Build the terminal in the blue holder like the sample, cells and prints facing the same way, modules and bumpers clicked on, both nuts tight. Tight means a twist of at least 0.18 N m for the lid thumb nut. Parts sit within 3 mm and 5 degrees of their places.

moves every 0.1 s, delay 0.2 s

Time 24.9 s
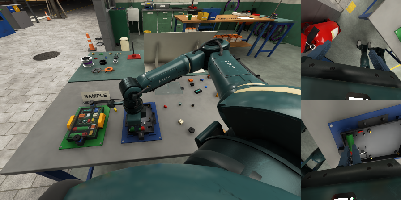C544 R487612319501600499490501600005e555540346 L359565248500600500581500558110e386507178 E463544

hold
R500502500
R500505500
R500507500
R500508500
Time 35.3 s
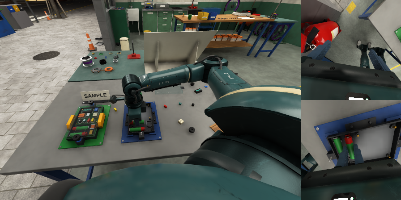C544 R486615327502600500491500600017e559554344 L360564248500600500581500558110e386506178 E463544

R501509500
R501511500
R501512499
R501511499
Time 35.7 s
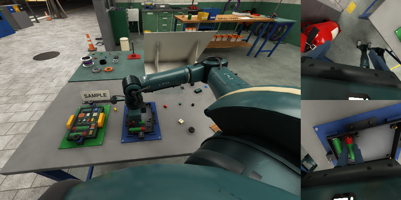C544 R486616328501600500491500600017e559554344 L359564248500600500581500558110e386506178 E463544

hold
R501508500
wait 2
R501504500
R501501500500500500510
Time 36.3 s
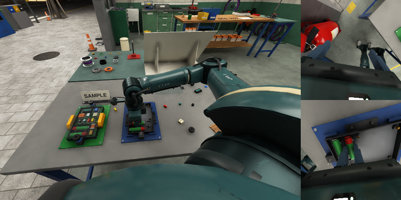C544 R486617328501600500491500600017e559555344 L359564248500600500581500558110e386507178 E463544

R501501500500500500505
hold
R500500500
hold
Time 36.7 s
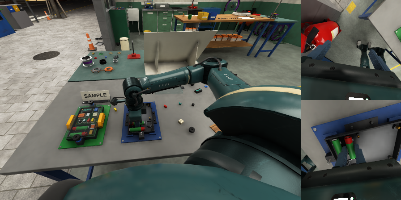C544 R486617327501600500491500600022e559555344 L359564248500600500581500558110e386506178 E463544

hold
R500492500
R499483502
R497474511500499500500
R495471524500498500500
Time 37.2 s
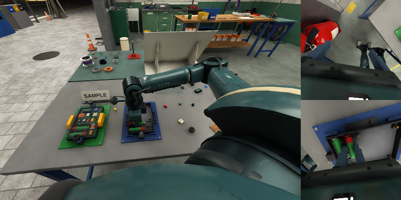C544 R486615328501600500491500600022e559555344 L359564248500600500581500558110e386506178 E463544

R492480540500497500500
R490492552500496500512
R488499558499495500500e489495502
R488500559500495500500e482494503
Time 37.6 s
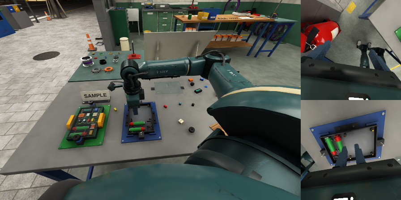C544 R484606340501600500487500599022e559550344 L359564248500600500581500558110e386506178 E463544

R488501560501495500500
R488501559501495500500
R488501559500495500500
R489502557500496500500
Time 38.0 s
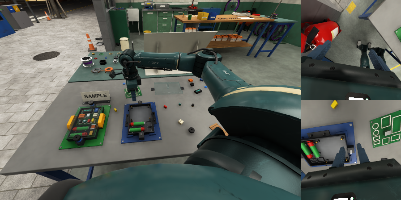C544 R478607366502600500480501598034e552549346 L359565248500600500581500558110e386507178 E463544

R490507550501496500500
R491512540501496500500
R495514525
R498513511501499500500
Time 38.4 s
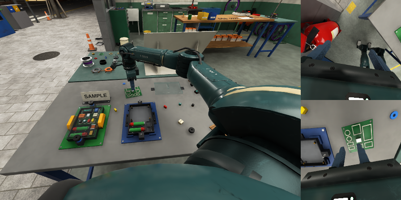C544 R474608388502600499474502597034e537549346 L359565248500600500581500558110e386507178 E463544

R500509504
hold
hold
hold
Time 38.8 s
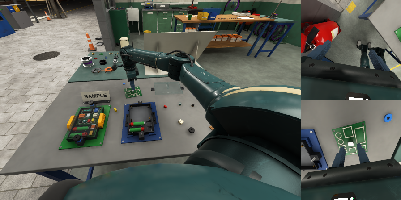C544 R473612393502600499472501596034e529551344 L359565248500600500581500558110e386507178 E463544

R499504499
R499508499
R499514499
R500517500
R500515500
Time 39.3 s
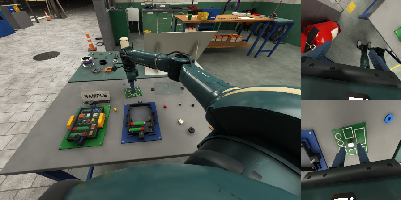C544 R473614393502600500472501596034e529552344 L359565248500600500581500558110e386507178 E463544

R500509500
R500504500
hold
R500500500
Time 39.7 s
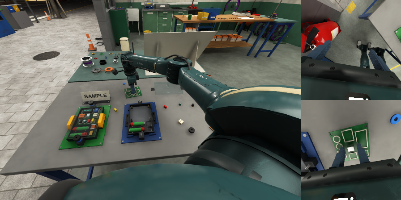C544 R473620393502600500472501596034e528554343 L359565248500600500581500558110e386507178 E463544

R500500500500500500466
hold
hold
hold
hold
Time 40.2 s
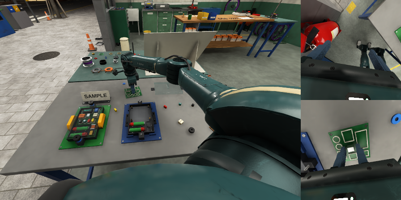C544 R473620393502600500472501596024e528554343 L359565248500600500581500558110e386507178 E463544

hold
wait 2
R500493500
R500484498
R503472490500502500500
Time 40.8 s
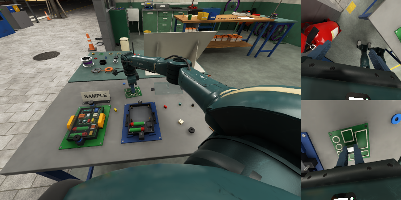C544 R473620393502600500472501596017e528554343 L359565248500600500581500558110e386507178 E463544

R507465479500504500500
R512469466500505501500
R515480454499505500500
R518490446499505500500
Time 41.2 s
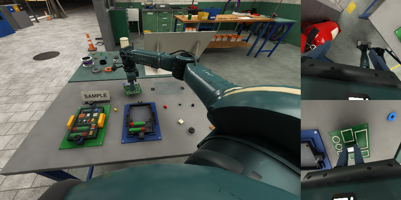C544 R474610388502600500475500597017e535550345 L360565248500600500581500558110e386507178 E463544

R519495442499506500500
R520499441499506500500
R519501444499505499500
R516506453499505499500
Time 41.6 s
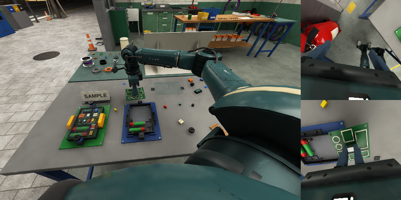C544 R481604367501600500483500599017e554548345 L359565248500600500581500558110e386507178 E463544

R512510463499504500500
R507512478499502500500
R503512491499501500500
R500509498
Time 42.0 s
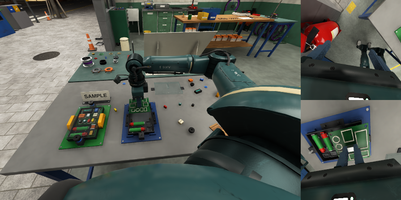C544 R488606347501600500490500599017e563550343 L359565248500600500581500558110e386507178 E463544

R500505500
R500503500
R500502500
hold
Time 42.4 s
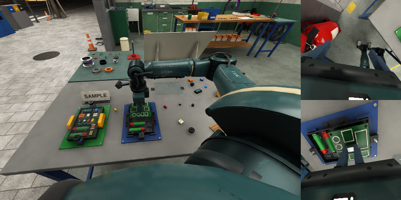C544 R489610344501600499491501600017e564551343 L359565248500600500581500558110e386507178 E463544

hold
R500503500
R500506500
R500508500
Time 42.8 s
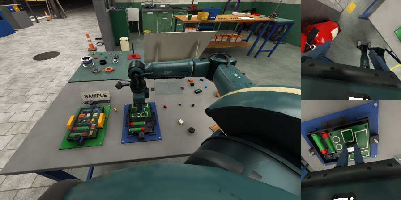C544 R489610344501600499491501600017e564551343 L359565248500600500581500558110e386507178 E463544

R500508500
R500507500e499500500
R500506500e498497501
R500503500e499500500
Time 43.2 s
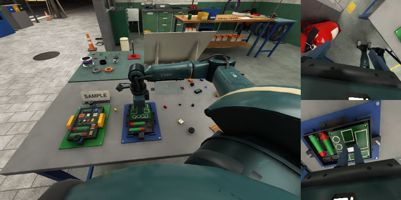C544 R489614344501600499491501600017e564553343 L359565248500600500581500558110e386507178 E463544

R500501500e499501500
hold
hold
hold
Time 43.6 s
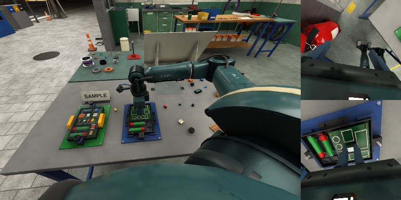C544 R489615344501600499491501600017e564552343 L359565248500600500581500558110e386506178 E463544

hold
R500502500
R500503500500500500510
R500503500500500500506
hold
